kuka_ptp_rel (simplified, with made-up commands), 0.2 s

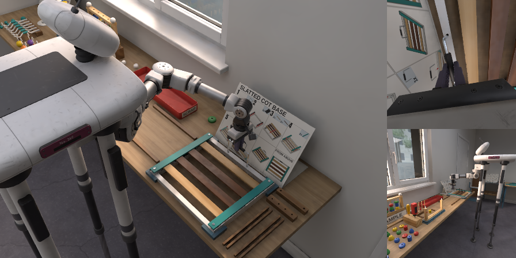R joints -33 87 102 102 96 79 21, 718 -150 97, 1 0 -100, -100 0 -1, 13. Torso joints 659. Base. Camera -230 -895 1310, 49 54 -68, 74 -67 0

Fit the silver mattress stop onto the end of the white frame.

PTP_REL {A1 0.02, A2 -0.32, A3 -0.11, A4 0.04, A5 0.29, A6 0.18, A7 -0.10}
GRIP(0.0)
SET_torso({t1 -1.6})
